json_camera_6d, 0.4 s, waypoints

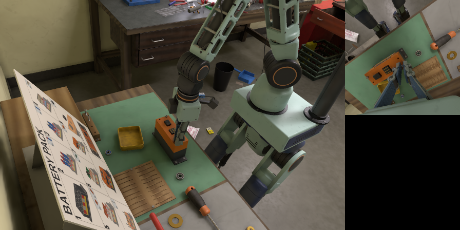R 20 78 938, -13 73 67, 23 68 -70, 8. Base. Camera 795, 11 -74 -67
{"arm": {"position": [0.020, 0.078, 0.938], "rotation": [0.965, -0.064, 0.254, 0.229, 0.677, -0.700], "gripper": 0.008}, "base": [0.000, 0.000, 0.000]}

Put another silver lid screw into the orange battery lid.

{"arm": {"position": [0.018, 0.081, 0.939], "rotation": [0.761, 0.506, -0.407, -0.635, 0.449, -0.629], "gripper": 0.000}, "base": [0.000, 0.000, 0.000]}
